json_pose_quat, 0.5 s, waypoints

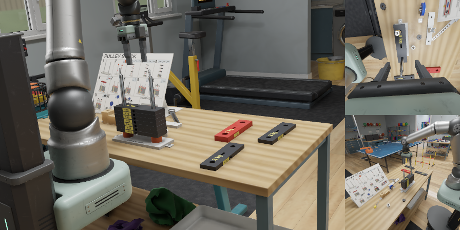R 487 189 1084, -3 -8 -100, 100 2 -4, 68. Base. Camera -554 -801 1294, 74 61 -28, 61 -79 -9
{"arm": {"position": [0.487, 0.189, 1.084], "rotation": [0.015, 0.698, 0.714, -0.039], "gripper": 0.068}, "base": [0.000, 0.000, 0.000]}

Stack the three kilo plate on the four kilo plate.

{"arm": {"position": [0.550, 0.088, 1.101], "rotation": [0.015, 0.677, 0.735, -0.039]}}
